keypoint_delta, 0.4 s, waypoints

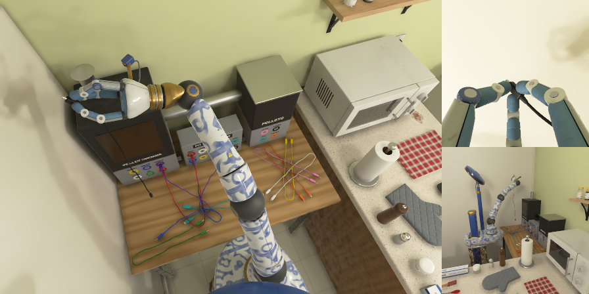R -315 468 382, -91 -30 -30, -28 96 -9, 10, tips 0 -16 147, 12 3 146, -11 2 146. Base. Camera 1335, -1 87 49, 100 1 0

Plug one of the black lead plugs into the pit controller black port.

R501499500496513500502494501t500500500i485499493m516499493 B500500500
